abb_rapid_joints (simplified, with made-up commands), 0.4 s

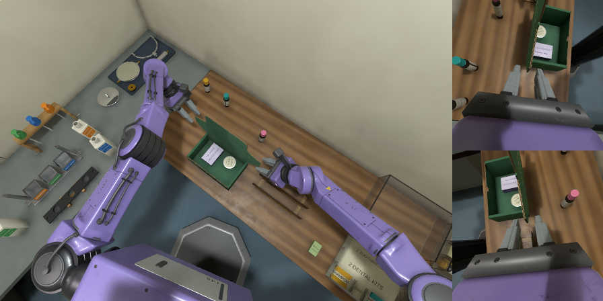R joints 106 50 52 110 108 30 -43, 498 -94 158, 19 61 -77, 96 -29 0, 32. L joints 95 -12 -53 52 128 -121 78, 596 230 158, -18 -61 -77, -96 29 0, 32. Torso joints 816. Base. Camera 275 -57 958, 28 13 -95, 36 -93 -3
T_ROB_R: MoveAbsJ [106.0,50.1,52.1,110.3,108.4,30.2,-43.3], v10, fine, tool0;
T_ROB_R: g_MoveTo 32.4;
T_ROB_L: MoveAbsJ [95.4,-11.7,-52.8,52.4,127.9,-120.7,78.0], v10, fine, tool0;
T_ROB_L: g_MoveTo 31.6;
Set_torso [816.4];
Set_base [0.0,0.0,0.0];

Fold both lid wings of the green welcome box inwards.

T_ROB_R: MoveAbsJ [101.7,44.1,52.1,106.2,108.0,25.1,-39.8], v100, fine, tool0;
T_ROB_L: MoveAbsJ [92.7,-15.7,-54.0,55.0,129.8,-117.2,75.1], v100, fine, tool0;
Set_base [-0.1,0.0,0.0];
